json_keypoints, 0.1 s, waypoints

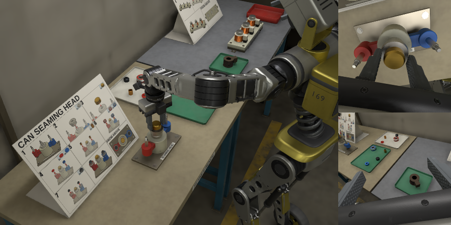R 373 -266 323, 50 80 -34, 86 -50 9, 110. L 305 483 130, 0 0 -100, -7 -100 0, 44. Base. Camera -478 1060 1004, 59 -48 -65, -64 -77 -1
{"right": {"points": [313.5, -361.4, 364.1, 317.3, -233.4, 317.0, 429.3, -298.3, 329.0]}, "left": {"points": [305.0, 483.0, 249.8, 302.7, 451.2, 129.7, 307.1, 515.1, 129.8]}, "base": [0.0, 0.0, 0.000]}

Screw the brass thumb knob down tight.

{"right": {"points": [313.3, -361.4, 364.3, 317.0, -233.4, 317.2, 429.0, -298.3, 329.1]}, "left": {"points": [304.1, 482.5, 249.5, 316.2, 453.1, 129.4, 291.7, 512.2, 129.5]}, "base": [-0.2, 0.0, 0.000]}
